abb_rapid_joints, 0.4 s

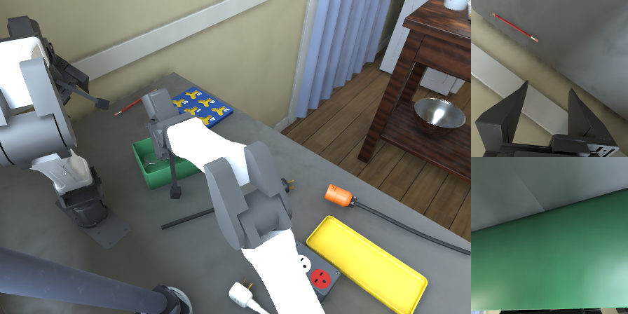R joints 70 56 55 23 97 7, 294 288 17, 36 62 -70, -86 51 0, 11. L joints -64 -29 133 38 85 38, 215 521 122, 34 51 -79, -90 -5 -43, 75. Camera -92 -211 650, 56 41 -72, 61 -79 2
T_ROB_R: MoveAbsJ [69.8,56.3,54.7,23.5,97.4,7.2], vmax, fine, tool0;
T_ROB_R: g_MoveTo 11.1;
T_ROB_L: MoveAbsJ [-63.5,-28.5,132.8,37.9,85.5,38.2], vmax, fine, tool0;
T_ROB_L: g_MoveTo 75.0;

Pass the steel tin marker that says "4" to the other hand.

T_ROB_R: MoveAbsJ [70.1,55.0,49.8,31.7,97.6,7.4], vmax, fine, tool0;
T_ROB_R: g_MoveTo 8.6;
